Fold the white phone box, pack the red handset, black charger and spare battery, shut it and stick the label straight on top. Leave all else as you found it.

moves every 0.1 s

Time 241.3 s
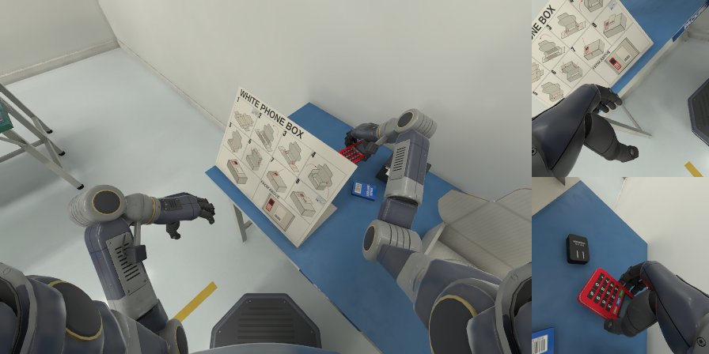C555 R581643380512599508445500584059t515507625i521581625m504581625r487580621l473577609e569617288 L454637306500600500414500449077t515500624i521407626m504407625r487406622l473405607e451632240 E500555

R506477446500513500500
R506479447499513500500
R506482447499514500500
R506485446499516500500
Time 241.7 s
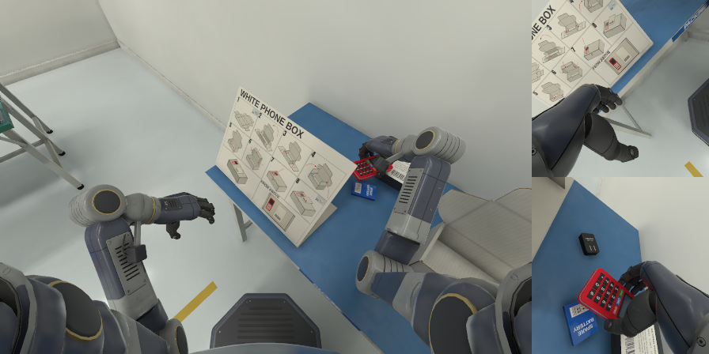C555 R585634355513599506466499594059t515507625i521581625m504581625r487580621l473577609e565626273 L454637306500600500414500449077t515500624i521407626m504407625r487406622l473405607e451632240 E500555

R506489445499518500500
R506493444499521500500
R506497444499523501500
R508499445499524501500
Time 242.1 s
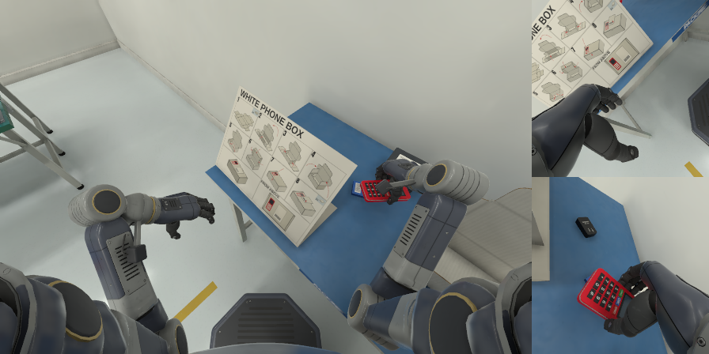C555 R587631331514599501497499600059t515507625i521581625m504581625r487580621l473577609e559631257 L454637306500600500414500449077t515500624i521407626m504407625r487406622l473405607e451632241 E500555

R513500446499525500500
R520500450499524500500
R528500454499523500500
R535500458499522500500
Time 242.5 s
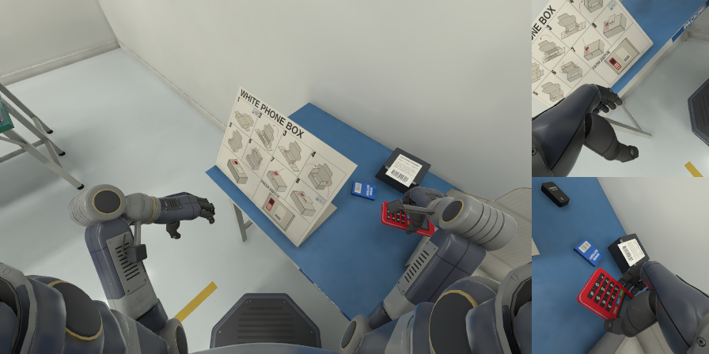C555 R598631311513599496533500595059t515507625i521581625m504581625r487580621l473577609e552632243 L454637307500600500414500449077t515500624i521407626m504407625r487406622l473405607e451632241 E500555

R540500460499522500500
R541500461500520500500
R541499461500518500500
R541499461499515499500
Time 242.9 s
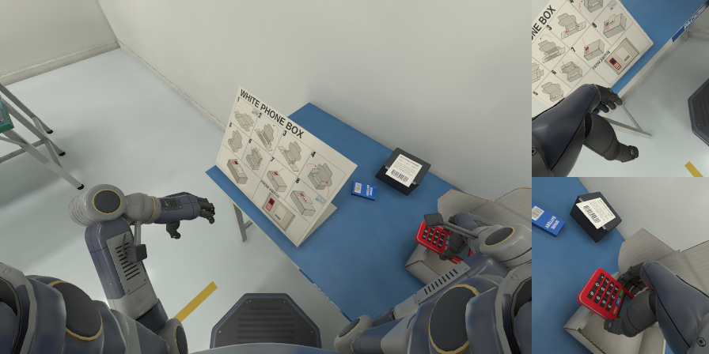C555 R616631294511599492559500581059t515507625i521581625m504581625r487580621l473577609e550632243 L454637307500600500414500449077t515500624i521407626m504407625r487406622l473405607e451632241 E500555

R540500461499512499500
R540500460500509500500
R538501460500508500500
R531507467500507500500
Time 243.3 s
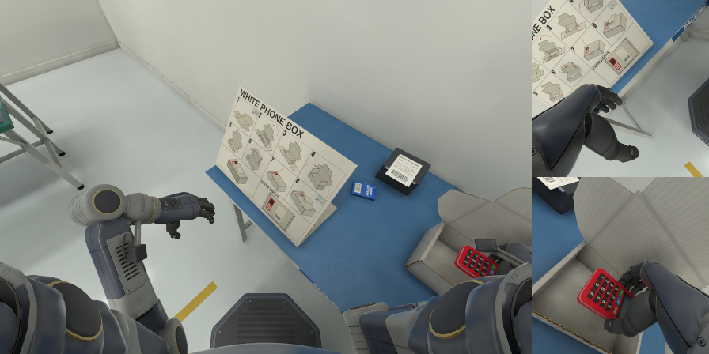C555 R633632277510599491569500572059t515507625i521581625m504581625r487580621l473577609e555632250 L454637307500600500414500449077t515500624i521407626m504407625r487406622l473405607e451632241 E500555

R523516477499505500500
R513526488499503499500
R504533496
R500534499
